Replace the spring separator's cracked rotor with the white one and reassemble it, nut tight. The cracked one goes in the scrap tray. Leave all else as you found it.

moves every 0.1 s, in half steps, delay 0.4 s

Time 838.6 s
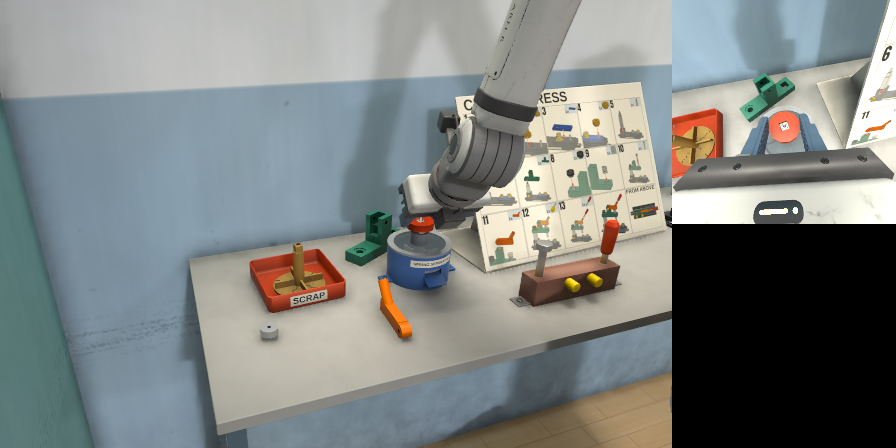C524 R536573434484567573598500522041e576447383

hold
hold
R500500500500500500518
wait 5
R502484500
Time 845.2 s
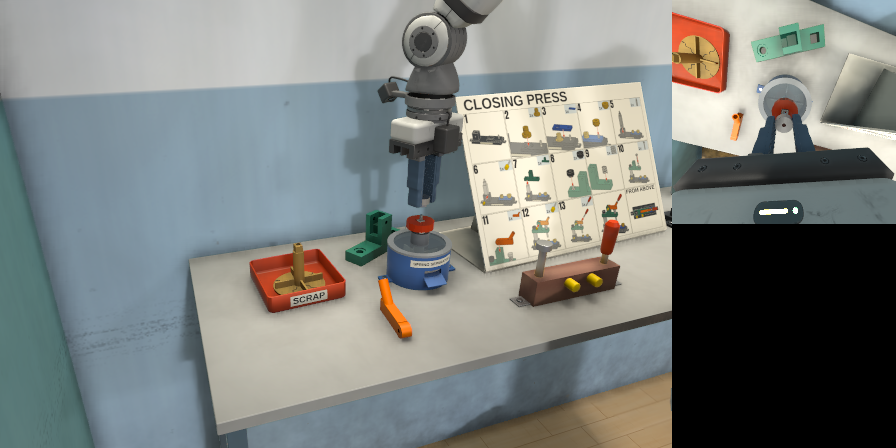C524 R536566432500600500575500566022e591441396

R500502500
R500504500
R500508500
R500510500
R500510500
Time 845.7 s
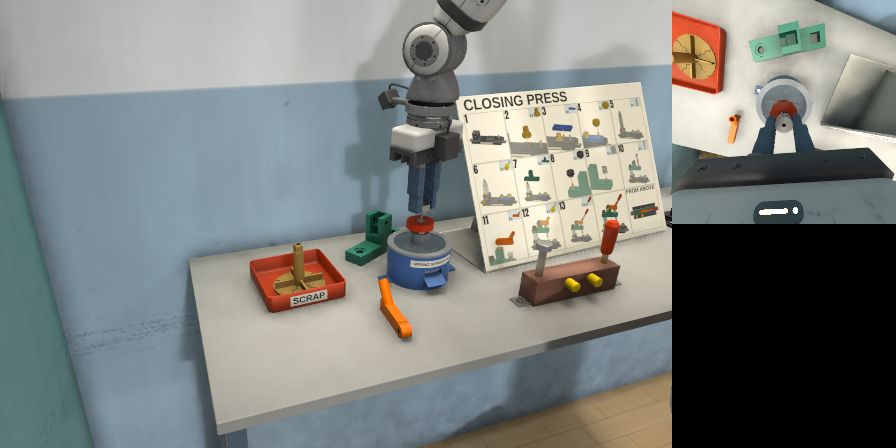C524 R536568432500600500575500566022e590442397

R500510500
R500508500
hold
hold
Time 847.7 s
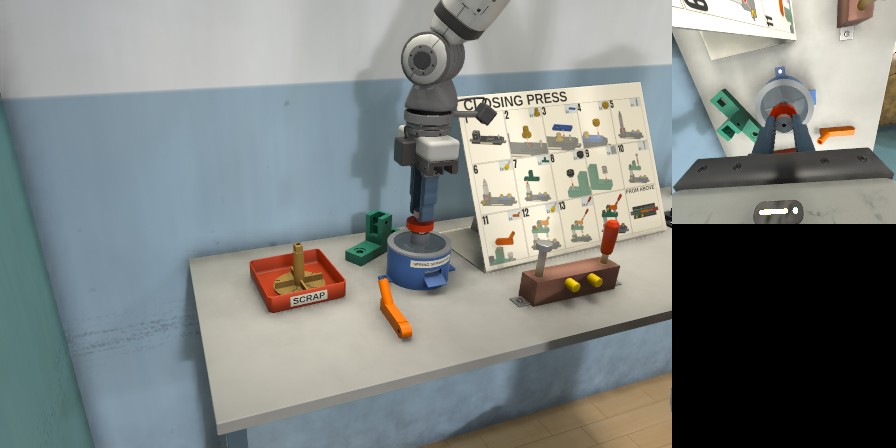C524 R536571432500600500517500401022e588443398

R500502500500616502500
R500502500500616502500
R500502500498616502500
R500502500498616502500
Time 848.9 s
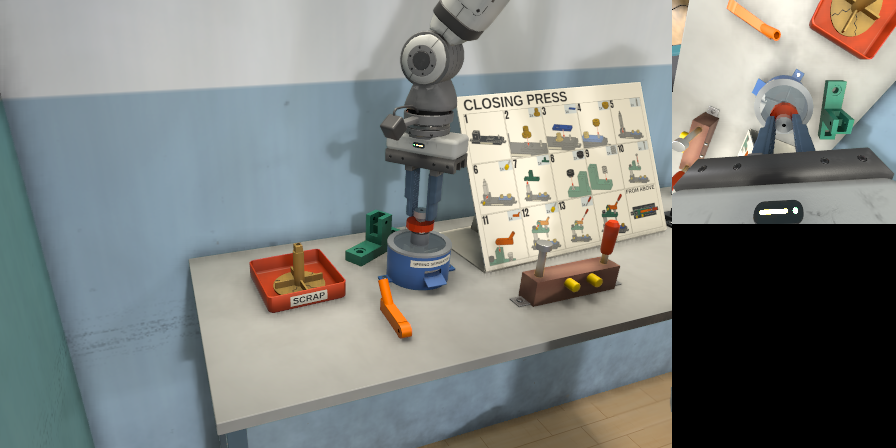C524 R536571432501600500427501568022e588443398

R500502500500580502500
R500502500500548502510
R500502500500522502500
hold
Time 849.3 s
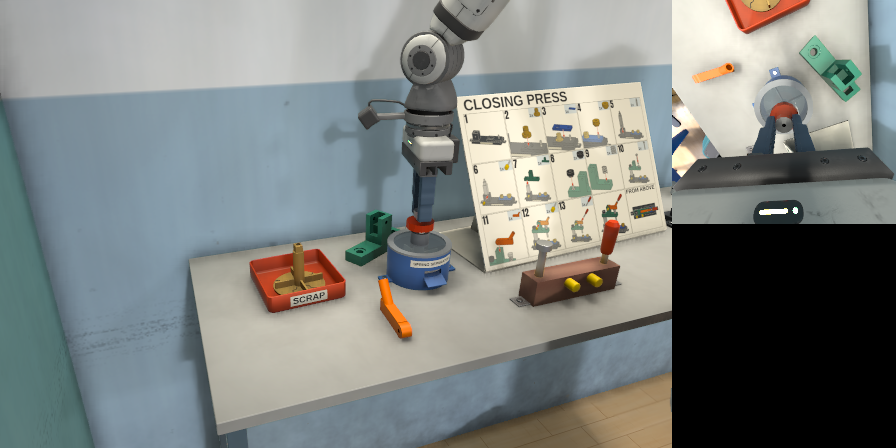C524 R536571432501600500501500600022e588443398

hold
R500500500500496500500
R500500500500472500500
R500500500502442500500
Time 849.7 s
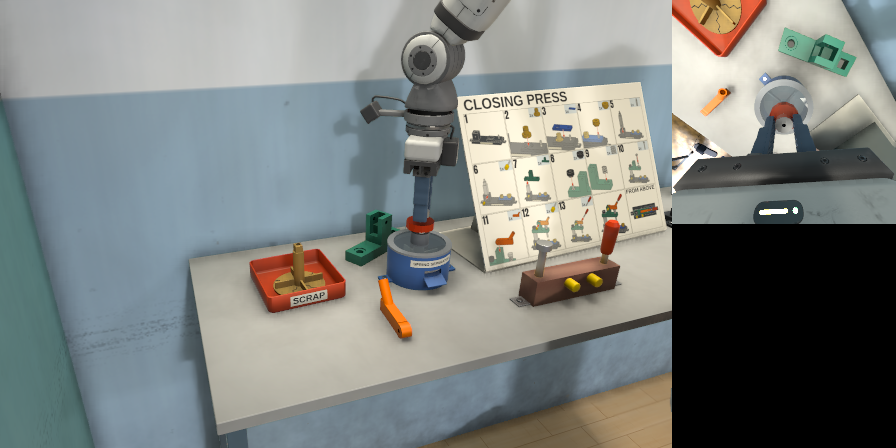C524 R536571432500600500531500595028e588443398

R500498500502414500500
R500498500500396500500
R500500500500388500500
R500500500500386500500
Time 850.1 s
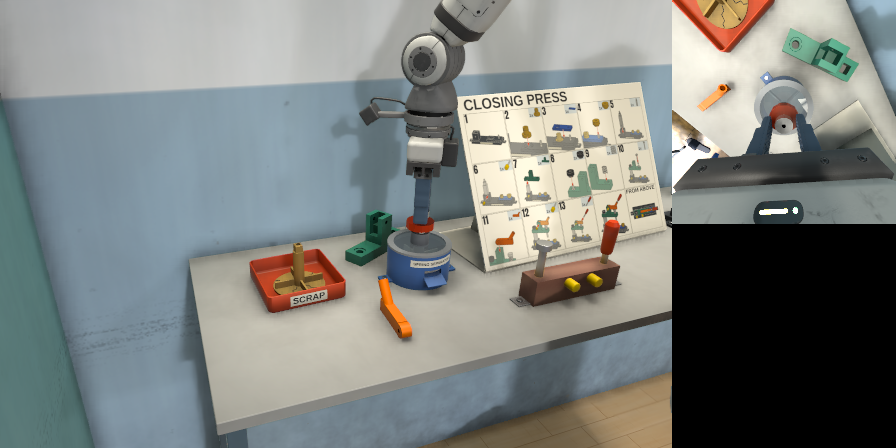C524 R536572432500600500518500598032e588443398

R500498500500384500500
R500498500500384500500
R500500500502386500500
R500500500502386500500
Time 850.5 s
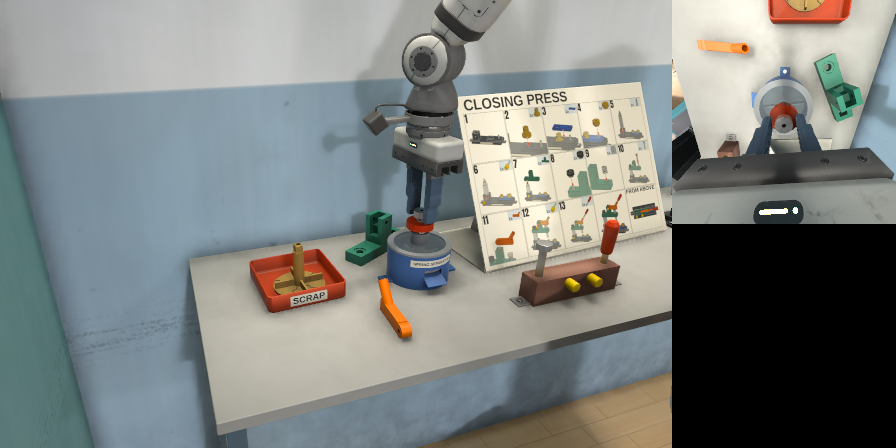C524 R536572432500600500446500584032e588443398

R500500500500386500500
R500500500500386498500
R500500500502386498500
R500500500502384500500
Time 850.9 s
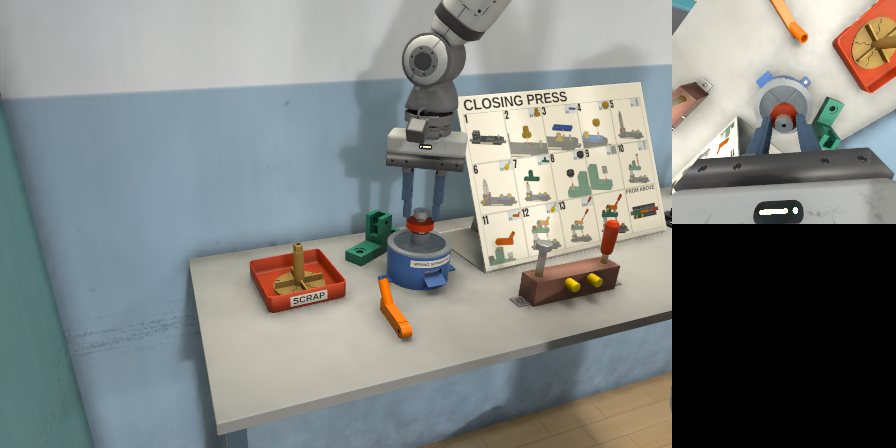C524 R536572432500600500401500517032e588443398

R502498500500384500500
R502498500500386500500
R500500500500386500500
R500500500500386500500
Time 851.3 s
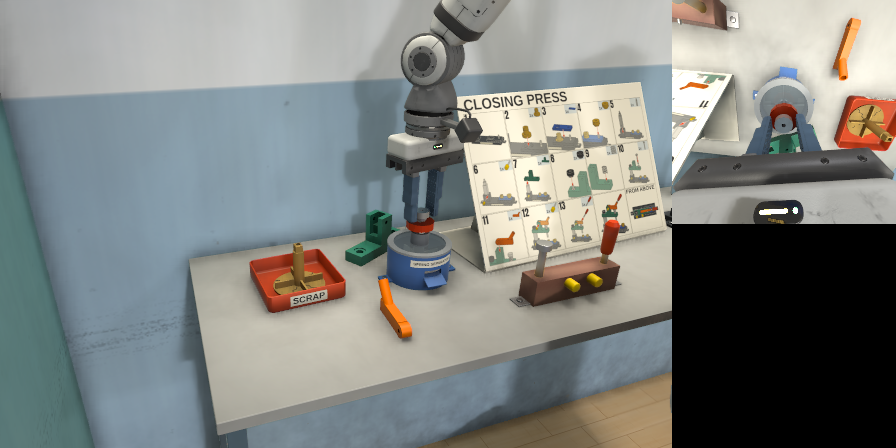C524 R536572432500600501421500439032e588443398

R500500500502386500500
R500498500502386500500
R500498500502384500500
R500500500500386500500
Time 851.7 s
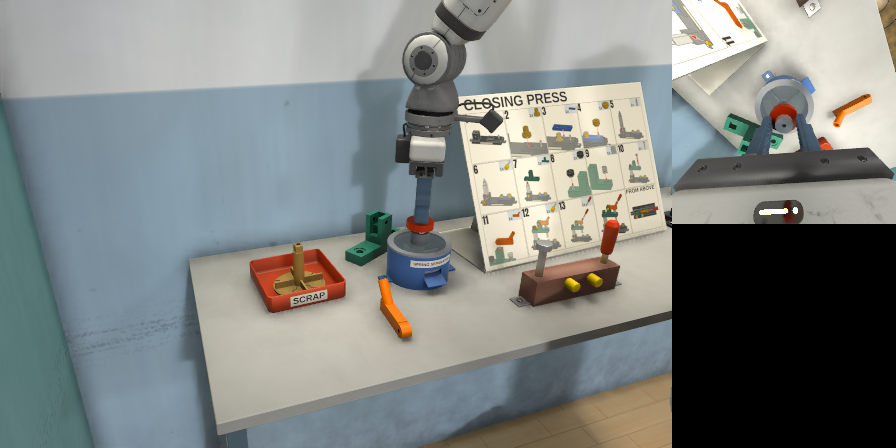C524 R536572432500600500492500400032e588443398

R500500500500386498500
R500500500502386500500
R500500500502384500500
R502498500500386500500
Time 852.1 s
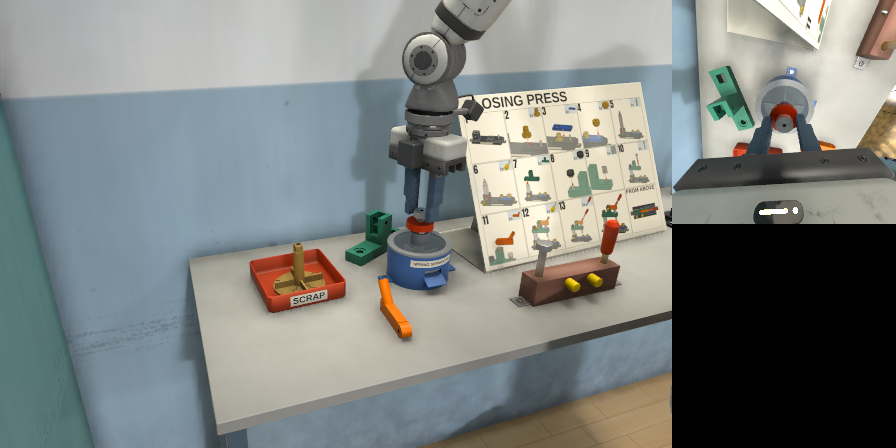C524 R536571432500600500569500427032e588443398

R500500500500386500500
R500500500500392500500
R500500500502420500500
R500498500500454500500
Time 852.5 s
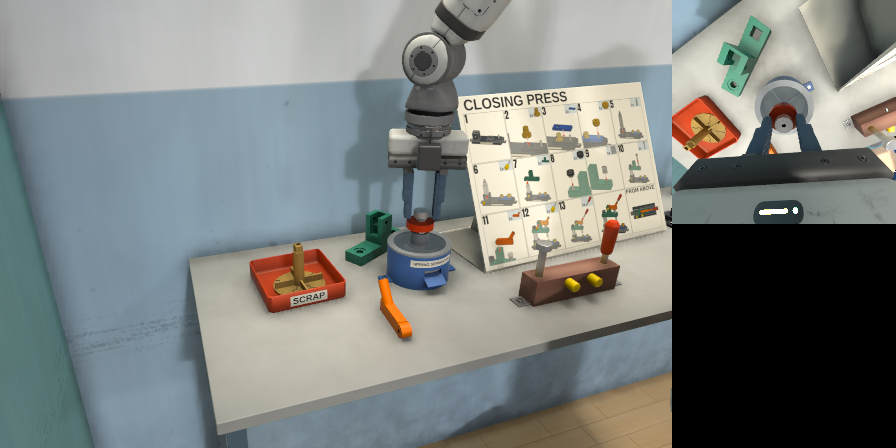C524 R536571432500600500600500502032e588443398

R500498500500480500500
R500500500
hold
hold
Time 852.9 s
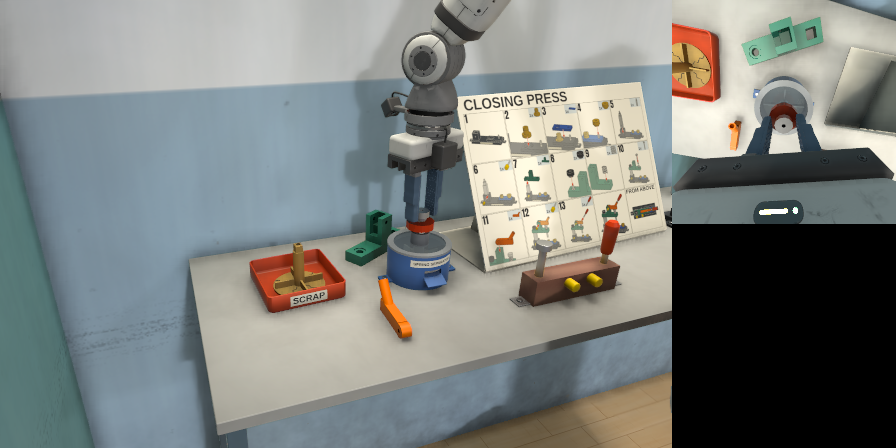C524 R536571432500600500578500563032e588443398

R500500500500500500468
hold
hold
hold
hold
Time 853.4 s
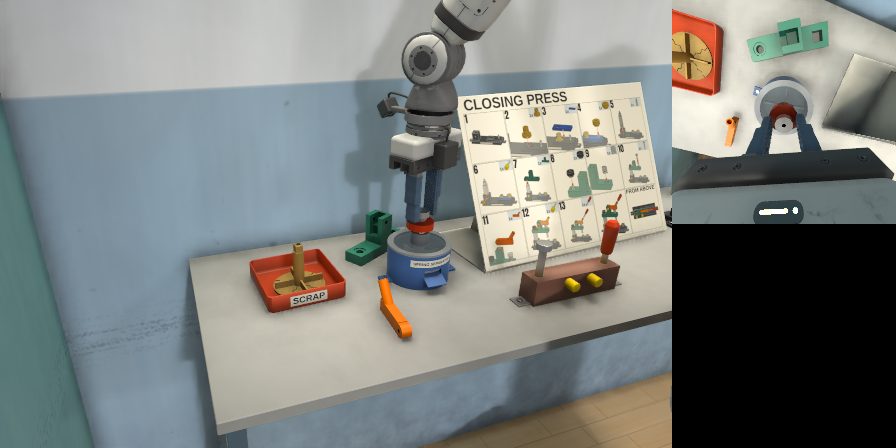C524 R536571432500600500574500567032e588443398

hold
R500498500500506500500
R500498500500528500500
R500498500500558500500
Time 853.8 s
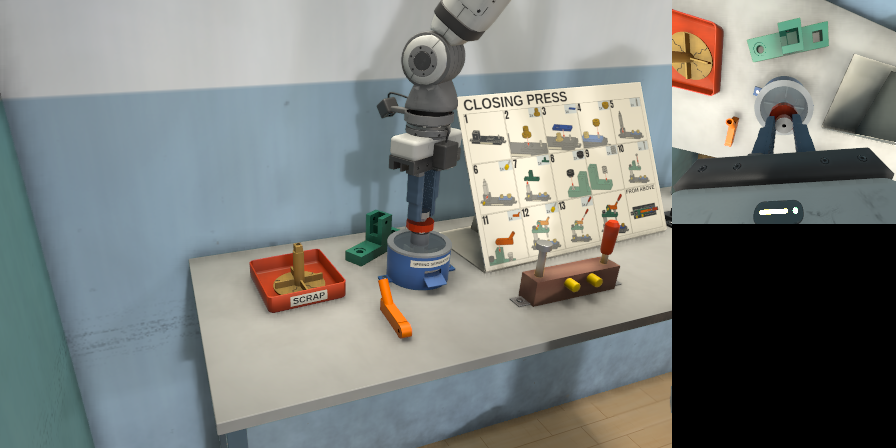C524 R536571432500600500574500567022e588443398

R500498500500586500500
R500498500500604500500
R500498500500612502500
R500498500498614502500
R500498500498614502500
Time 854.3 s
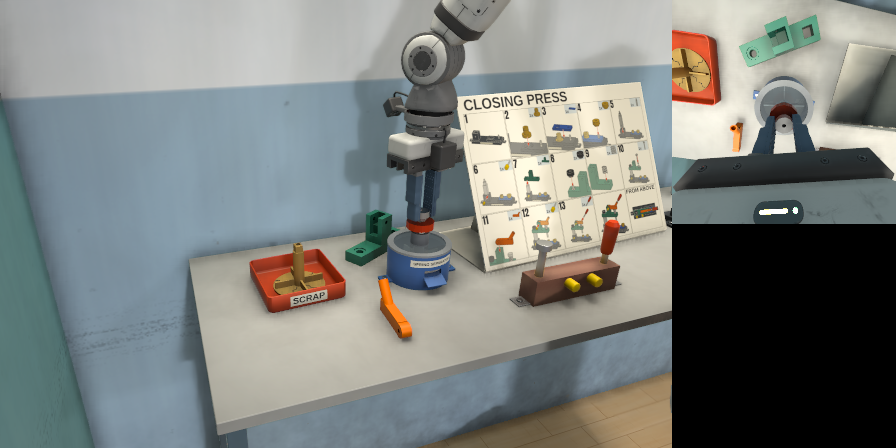C524 R536571432500600500587500550022e588443398

R500498500500614502500
R500498500500616502500
R500498500500616502500
R500500500500614502500
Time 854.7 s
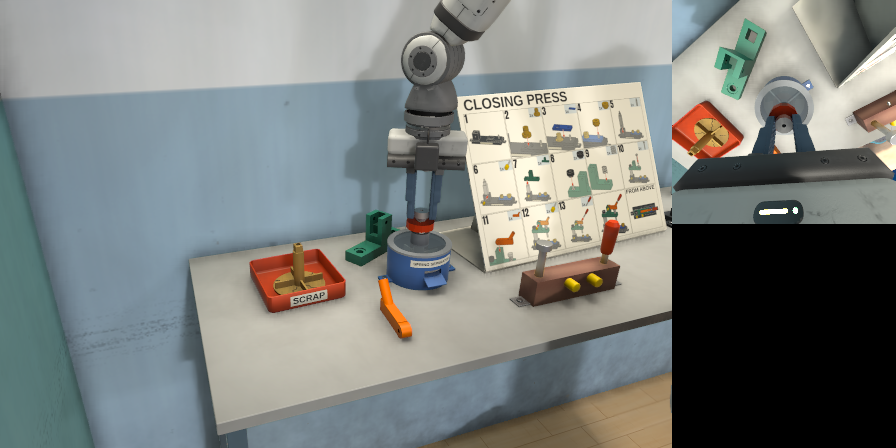C524 R536571432500600500597500474022e588443398

R500500500500614502500
R500500500500614502500
R500500500500614502500
R500500500500614502500
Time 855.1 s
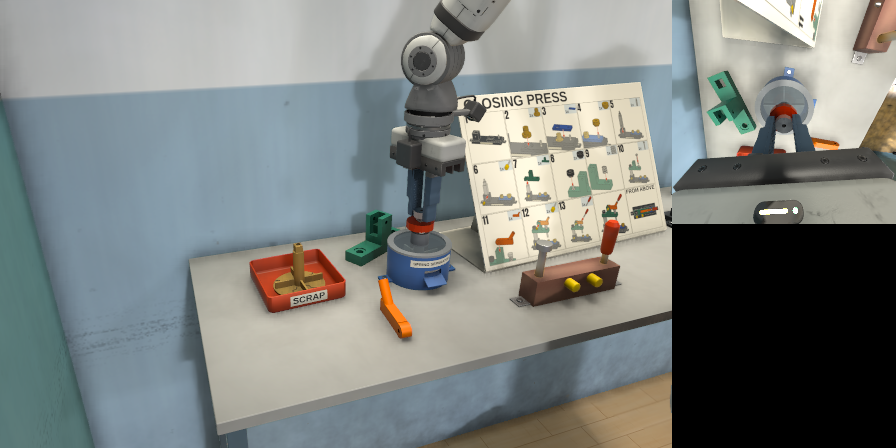C524 R536572432501600500546500411022e588443398

R500500500500616502500
R500500500500616502500
R500500502500614502500
R500500502500614502500
